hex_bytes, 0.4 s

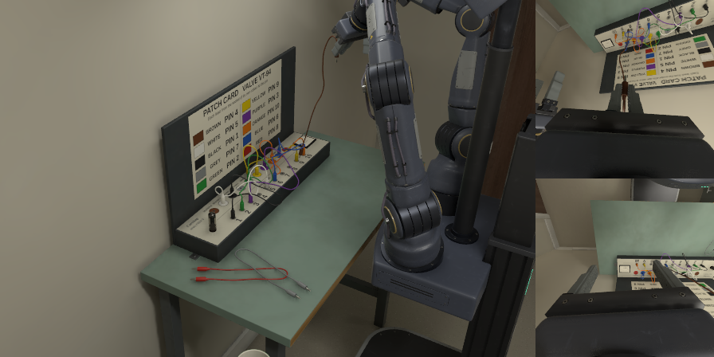R 319 647 1793, 0 100 -1, -43 0 -91, 100. L 195 593 1597, -34 79 50, -82 0 -57, 11. Base. Camera 1110, 0 53 85, 100 0 0

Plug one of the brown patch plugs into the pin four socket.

8008008008008008001735D086D9967FA73D7EFFFF800800800
